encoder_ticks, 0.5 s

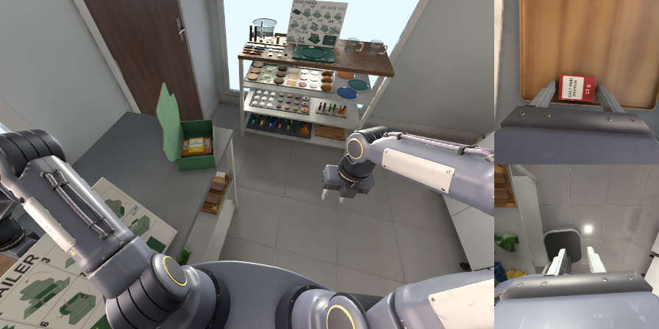R joints -5 10 5 117 -24 60 25, 365 -200 182, 0 0 -100, -1 -100 0, 40. L joints 46 42 -53 83 20 48 81, 92 687 21, -27 3 -96, 11 99 0, 82. Torso joints 578. Base. Head 8 52. Camera 46 12 705, 61 9 -79, 14 -99 0
1989,2160,2109,3377,1772,2725,2330,40,2576,2527,1448,2994,2274,2595,2974,82,578,0,0,2048,2140,2639

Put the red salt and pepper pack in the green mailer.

1989,2160,2109,3377,1772,2725,2330,40,2577,2529,1448,2991,2274,2597,2974,78,578,0,0,2048,2139,2638
